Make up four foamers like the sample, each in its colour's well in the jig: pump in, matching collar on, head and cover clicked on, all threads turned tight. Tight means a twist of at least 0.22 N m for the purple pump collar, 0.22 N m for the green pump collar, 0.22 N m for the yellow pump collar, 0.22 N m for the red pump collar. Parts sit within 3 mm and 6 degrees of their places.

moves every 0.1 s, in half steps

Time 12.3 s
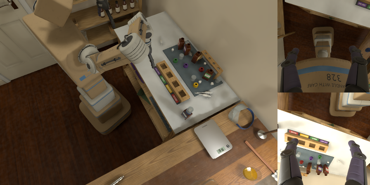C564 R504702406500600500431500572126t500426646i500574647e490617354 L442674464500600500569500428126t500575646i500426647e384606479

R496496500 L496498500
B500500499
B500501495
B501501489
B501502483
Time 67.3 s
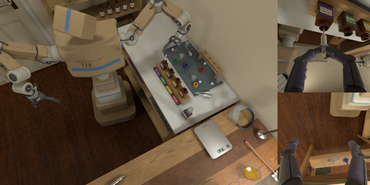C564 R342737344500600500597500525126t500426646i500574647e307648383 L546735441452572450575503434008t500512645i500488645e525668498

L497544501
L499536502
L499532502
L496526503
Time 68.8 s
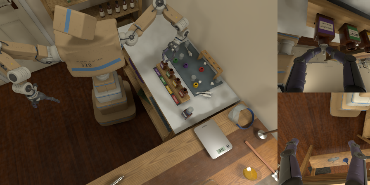C564 R342737343500600500597500525126t500426646i500574647e307648383 L546748441453573450575503434011t500514645i500486646e528675499

L503478504t500511500i500489500
L511468510502498501500t500512500i500488500
L537480524512494499500t500508501i500491501
L565500539526488498500t500503501
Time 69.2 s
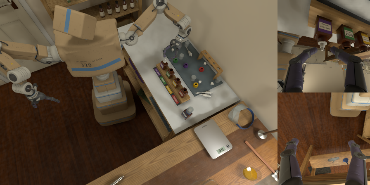C564 R342737344500600500597500525126t500426646i500574647e307648383 L552744444454575453577507437034t500526646i500475646e529671496

L586516547545476496500
L592524548560466493500
L591528550567460488500
L592530553567458483500
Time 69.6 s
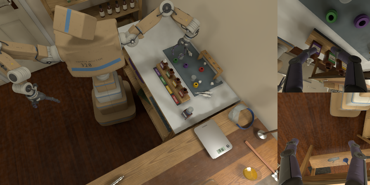C564 R342737343500600500597500525126t500426646i500574647e307648383 L571750455467592479590524464035t500526646i500474647e538666479

L590532552564454477500
L591534550562454472500
L593534551561452466500
L591536550555454464500
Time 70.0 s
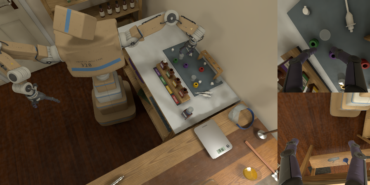C564 R342737343500600500597500525126t500426646i500574647e307648384 L591758466488598513599512504035t500526646i500474647e545671465

L589538549548456460500
L584540546540462462500
L568540538527474471500
L546536529513488484500
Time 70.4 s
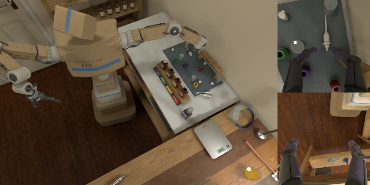C564 R342737343500600500597500525126t500426646i500574647e307648384 L607766474502594535596488526035t500526646i500474647e551683454

L524522515
hold
hold
hold
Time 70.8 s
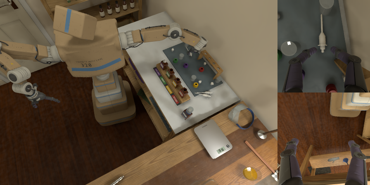C564 R342737344500600500597500525126t500426646i500574647e307648384 L609769476504593536595486527035t500526646i500474647e552687452

L496512500t500495500i500505500
L496528500
L497532501502502501500t500495500i500505500
L497526501t500495500i500505500
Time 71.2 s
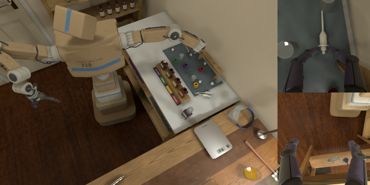C564 R342737344500600500597500525126t500426646i500574647e307648384 L609774475503593536596486526025t500520646i500479647e552689452

L497514501t500495500i500505500
Lt500495500i500505500
Lt500495500i500505500
Lt500495500i500505500
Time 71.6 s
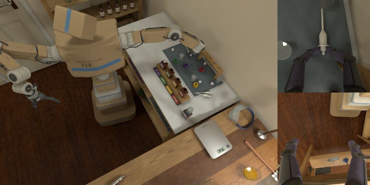C564 R342737343500600500597500525126t500426646i500574647e307648384 L609776475504593536596486526014t500515646i500484647e552691451

Lt500499500i500502500
Lt500496498i500507497
Lt500492496i500513494
L496492503t500489495i500517493
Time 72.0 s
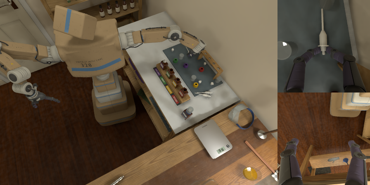C564 R342737343500600500597500525126t500426646i500574647e307648384 L609776475504593536596486526010t500513646i500486646e552691451

L496470500i500515493
L493442496498500499500i500515494
L484410487493504505500t500490496
L474390480485510515500
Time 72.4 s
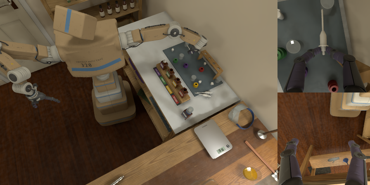C564 R342737344500600500597500525126t500426646i500574647e307648384 L607763473502595533597490524008t500512645i500487646e551684452

L464388470473520526500
L455404461461528536500
L449412451451534538500
L445422446447534536500
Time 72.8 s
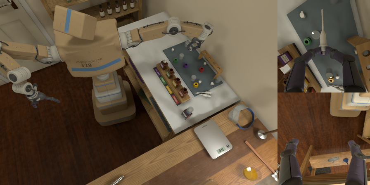C564 R342737343500600500597500525126t500426646i500574647e307648384 L598744464484598506599516503008t500512645i500488646e548675450

L439428443444534534500
L436434441443534531500e493484512
L433440438440532525500
L432446435437530521500
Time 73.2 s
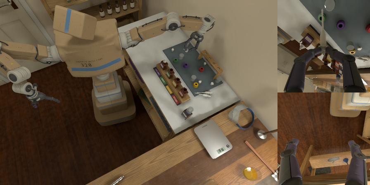C564 R342737343500600500597500525126t500426646i500574647e307647384 L585731450463589474591529471007t500512645i500488646e546670453

L431452434436530518500e480470551
L428456431433528517500e476474567
L426464430431524511500
L425470427430520508500
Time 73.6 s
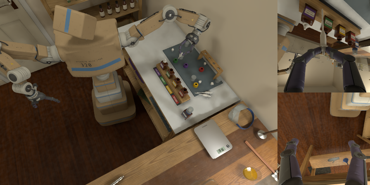C564 R342737344500600500597500525126t500426646i500574647e307647383 L571723435448565445581516443007t500512645i500488646e541664466

L425478424438516506500
L426484425451512504500
L443496445472506501500
L460506465488504501500
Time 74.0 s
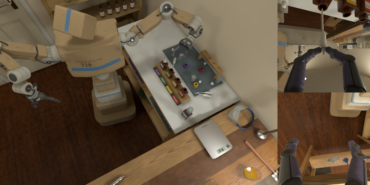C564 R342737344500600500597500525126t500426646i500574647e307647383 L558721422443546432576500436007t500512645i500488646e540673483

L479508484
hold
hold
hold
L498500499496500503500
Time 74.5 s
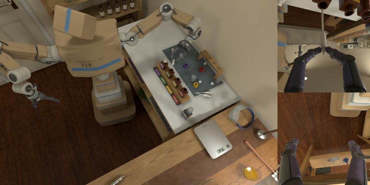C564 R342737343500600500597500525126t500426646i500574647e307647383 L557722421442546433576500435007t500512645i500488646e540676485

L499502497495500506500
L499508497
L498516499
L497534501
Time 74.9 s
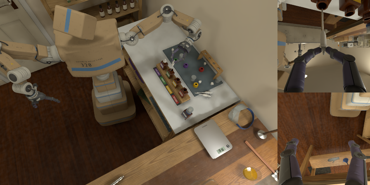C564 R342737343500600500597500525126t500426646i500574647e307647383 L557724420441543431576501435007t500512645i500488646e541679484

L497548501
L499558502
L497558501
L496552503
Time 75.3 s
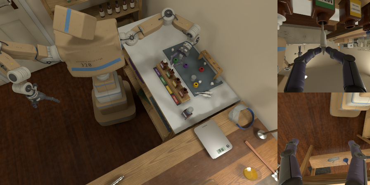C564 R342737343500600500597500525126t500426646i500574647e307647383 L557736420441542431576501435007t500512645i500488646e544686484

L496544503
L497536501
L497530501
L497526501
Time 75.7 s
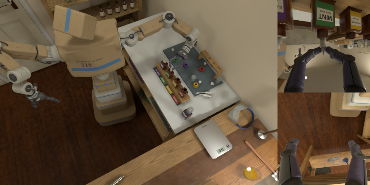C564 R342737343500600500597500525126t500426646i500574647e307647383 L557744420441542431576501435007t500512645i500488646e545691484

L497522501
L499516502
L498510504
hold
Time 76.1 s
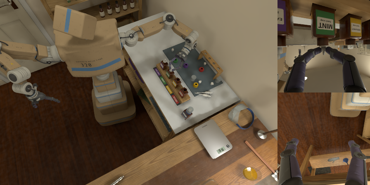C564 R342737343500600500597500525126t500426646i500574647e307647383 L557749420441542431576501435007t500512645i500488646e545694483

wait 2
L497496501t500495498i500507497
Lt500501500i500501500
L496494503t500502500i500498500
L496490503t500504500i500496500
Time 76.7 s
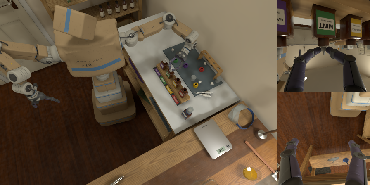C564 R342737343500600500597500525126t500426646i500574647e307647383 L557748420441543432576501435011t500514645i500486646e545693483

L498478504t500511500i500489500
L501470512501498498500t500524500i500477500
L509484534513496498500i500479500
L519506555528492494500t500514500i500485500
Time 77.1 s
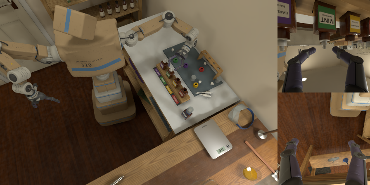C564 R342737343500600500597500525126t500426646i500574647e307647383 L558745423442546432577502436049t500534646i500468646e544689484

L523524568549486489500
L524532574566478483500
L524536576573470477500e468456531
L524538576571466472500e465460532
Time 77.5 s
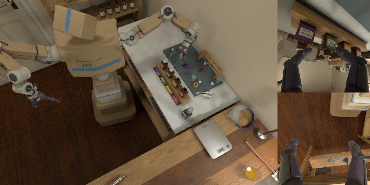C564 R342737343500600500597500525126t500426646i500574647e307647383 L564753438458576450586517453060t500539646i500462646e540680487

L524542576570462469500
L524544571565462466500
L525546569560462464500
L524548567553464464500
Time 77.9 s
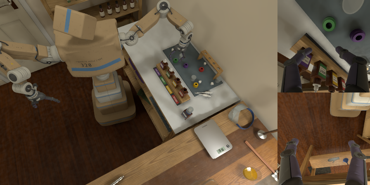C564 R342737343500600500597500525126t500426646i500574647e307648383 L570763454487598484598510485061t500539646i500462646e535676492

L518544552534476475500
L509538534515490488500
L503524520
hold
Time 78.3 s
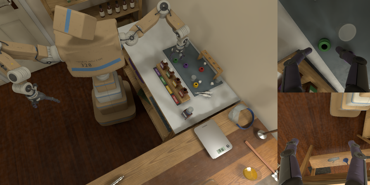C564 R342737343500600500597500525126t500426646i500574647e307648383 L573771462500600500600500498061t500539646i500462646e535678493

L499498502501500498500
hold
hold
L497510501t500495500i500505500
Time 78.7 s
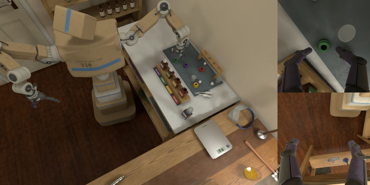C564 R342737343500600500597500525126t500426646i500574647e307648383 L574771462501600500600499498061t500539646i500462646e535678493

L496522500499500502500
L497528501t500495500
L499522502t500495500i500505500
L499512502t500495500i500505500
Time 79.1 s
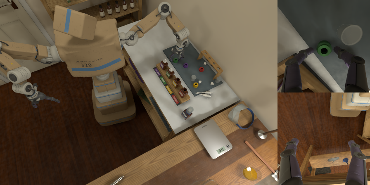C564 R342737343500600500597500525126t500426646i500574647e307648383 L574777462500600500600500498050t500533646i500467646e537680492

L497502501t500495500
Lt500495500i500505500
Lt500495500i500504500
Lt500495500i500504500
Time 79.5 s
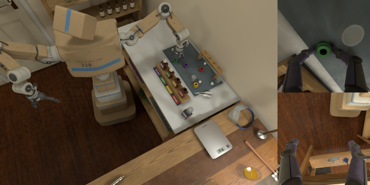C564 R342737343500600500597500525126t500426646i500574647e307648383 L574777462500600500600500498039t500527646i500472646e537680492

L497492501t500499500i500501500
L497472501t500496499i500508498
L495450497500496500500t500491497i500516496
L491430486500476500500t500487496i500520494
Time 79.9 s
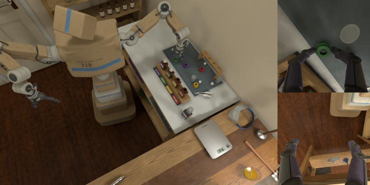C564 R342737344500600500597500525126t500426646i500574647e307648383 L573773462500600500600500499036t500526646i500474646e536678492

L488418476500452500500e489460492
L486424470500432500500t500486496i500519494e490450481
L484438467502422501500e491450475
L483446464500414500500e492458473
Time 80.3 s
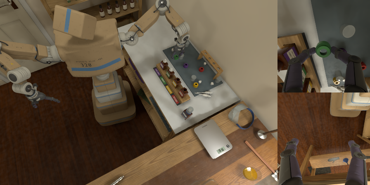C564 R342737343500600500597500525126t500426646i500574647e307647383 L571758456500600500591500541034t500525646i500474646e533669490

L482448461499412502500e492464476
L481450458499414502500e494470477
L480452456500414500500e496470473
L479456453500414500500e496472473
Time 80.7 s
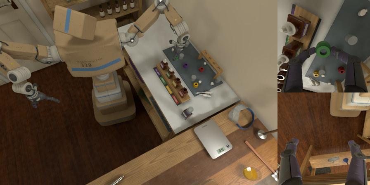C564 R342737344500600500597500525126t500426646i500574647e307648384 L567748447500600501551499586034t500525646i500474646e531662484

L478460452497414501500e496472473
L477464449497414501500e502482474
L478468448500414500500e502482470
L477474445500412500500e502484465
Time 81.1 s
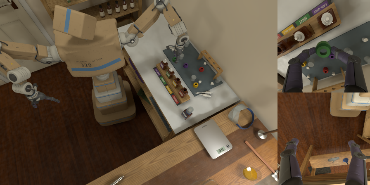C564 R342737344500600500597500525126t500426646i500574647e307647383 L563741436500600500491500600034t500525646i500474646e531657478

L475480444500414500500e509490466
L473486440497422501500e516500465
L473494439497432501500e513496462
L479506453498458499500e505492464
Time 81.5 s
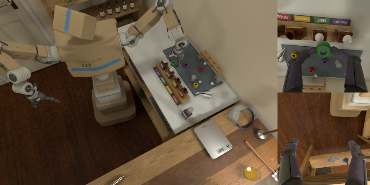C564 R342737343500600500597500525126t500426646i500574647e307647383 L558738423500600500440500580034t500525646i500474646e533655471

L485514469500480500500e507498474
L490512488e507504488
hold
L499498502
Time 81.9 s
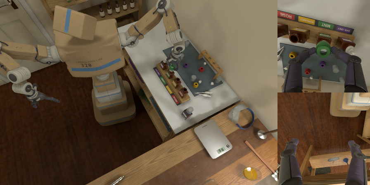C564 R342737343500600500597500525126t500426646i500574647e307648384 L556741419500600501433499575034t500525646i500474646e534655467

hold
L499498502t500484495i500522493
L500504504499500502500t500483494i500525491
L502512505t500482494
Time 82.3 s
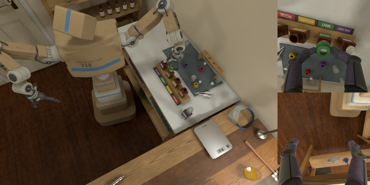C564 R342737343500600500597500525126t500426646i500574647e307648384 L556742419499600500433499575034t500525646i500474646e534655467

L502520505
L500526504
L499524502
L497520501
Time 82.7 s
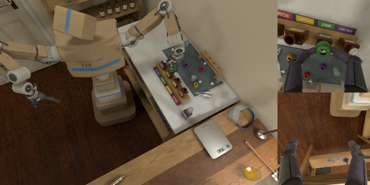C564 R342737343500600500597500525126t500426646i500574647e307648384 L557747420499600500433499575034t500525646i500474646e537658468

L497516501
L498510504500502500500
L498510504500512500500
L499510502500528500500
